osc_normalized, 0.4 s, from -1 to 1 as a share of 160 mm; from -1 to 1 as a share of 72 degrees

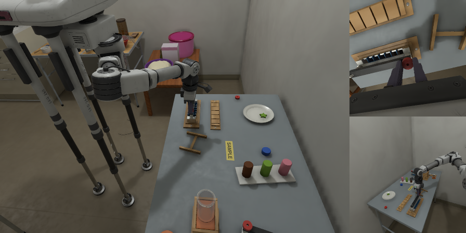R 607 8 95, -1 0 -100, 16 -99 0, 24. Base. Camera 853 -749 736, -31 69 -65, 94 34 -9

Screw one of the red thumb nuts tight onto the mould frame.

[-0.006, 0.001, 0.006, 0.000, 0.001, 0.006, 0.31, 0.000, 0.000, 0.000]
